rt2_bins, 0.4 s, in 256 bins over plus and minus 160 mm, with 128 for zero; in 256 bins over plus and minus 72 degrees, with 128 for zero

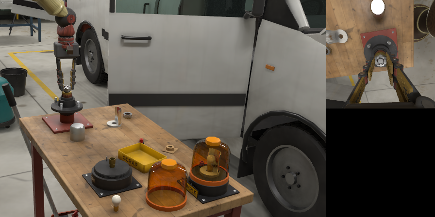R 490 245 175, 0 0 -100, -99 -15 0, 31. Camera 378 -1473 723, 28 89 -35, 96 -27 7

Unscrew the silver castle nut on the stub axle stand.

0 128 128 128 127 128 213 216
